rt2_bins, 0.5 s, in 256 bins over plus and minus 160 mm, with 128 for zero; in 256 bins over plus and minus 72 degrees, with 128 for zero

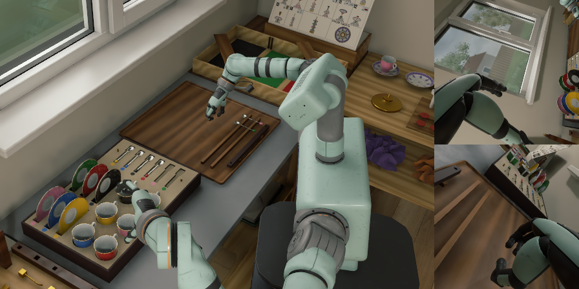R 397 -555 59, 1 0 -100, 60 80 1, 11, tips 14 23 91, 15 56 92, 5 36 63. L 471 309 451, 58 -26 -77, -30 81 -50, 81, tips 13 10 103, 18 -89 104, 3 -90 105. Camera 241 1026 1259, 7 -77 -64, -99 -15 7

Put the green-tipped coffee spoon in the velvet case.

0 74 96 118 128 128 148 220 128 128 128 128 128 128 128 128 128 128 128 128 128 128 128 0 128 128 128 128 128 128 128 128 128
